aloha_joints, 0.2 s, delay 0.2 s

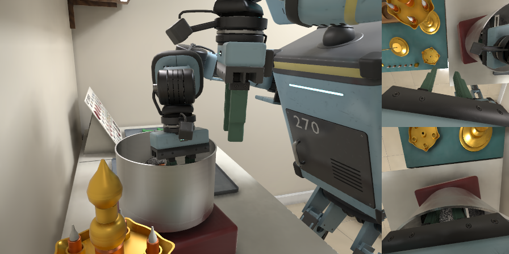R joints 124 8 -100 79 105 -75 -24, 520 40 980, -1 16 -99, 100 4 0, 25. L joints 144 35 -100 94 -65 96 -144, 493 178 1147, 0 0 -100, -37 -93 0, 40. Torso joints 431. Base. Camera 699 511 1261, -37 -89 -28, -93 38 2
[2.521, 0.618, -1.745, 1.638, -1.133, 1.681, -2.519, 0.37, 2.157, 0.139, -1.753, 1.374, 1.837, -1.301, -0.417, 0.22, 0.431, 0.000, 0.000, 0.000]

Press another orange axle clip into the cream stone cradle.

[2.520, 0.618, -1.745, 1.638, -1.133, 1.681, -2.519, 0.37, 2.151, 0.138, -1.755, 1.374, 1.831, -1.296, -0.416, 0.32, 0.431, 0.000, 0.000, 0.000]
